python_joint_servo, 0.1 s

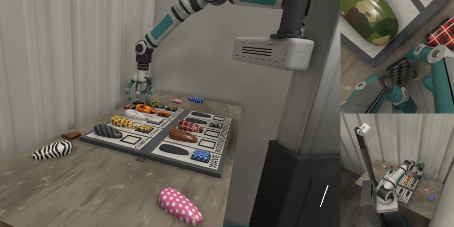R joints -45 73 60 1 46 -3, 536 477 34, 0 1 -100, 68 73 0, 75, tips 0 27 105, 35 -11 147, 31 42 147, -34 46 146, -35 -12 147. Torso joints 866. Base. Camera -587 659 330, 91 -28 -31, -26 -96 9
arm.servo_j([-0.782, 1.281, 1.046, 0.011, 0.810, -0.050])
arm.gripper.move(0.075)
arm.move_thumb(0.000, 0.027, 0.105)
arm.move_index(0.035, -0.011, 0.147)
arm.move_middle(0.031, 0.042, 0.147)
arm.move_ring(-0.034, 0.046, 0.146)
arm.move_little(-0.035, -0.012, 0.147)
torso.move(0.866)
base.move(0.000, 0.000, 0.000)

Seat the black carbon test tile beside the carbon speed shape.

arm.servo_j([-0.783, 1.302, 1.031, 0.011, 0.804, -0.050])
arm.move_thumb(0.000, 0.028, 0.102)
arm.move_ring(-0.034, 0.045, 0.147)
